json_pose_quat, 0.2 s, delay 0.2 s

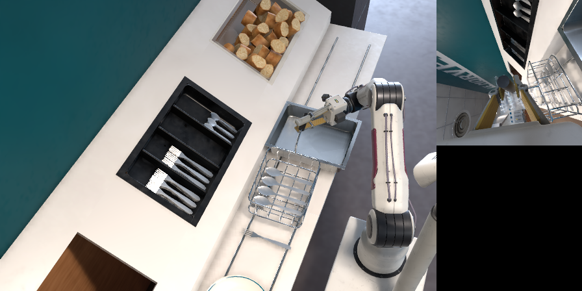R 407 -324 240, 64 77 -1, 0 -2 -100, 23. Camera 89 902 1643, 31 -56 -77, -91 -41 -6
{"arm": {"position": [0.407, -0.324, 0.240], "rotation": [0.659, -0.671, 0.238, -0.241], "gripper": 0.023}}

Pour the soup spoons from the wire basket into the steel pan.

{"arm": {"position": [0.408, -0.323, 0.279], "rotation": [0.673, -0.657, 0.243, -0.239], "gripper": 0.000}}
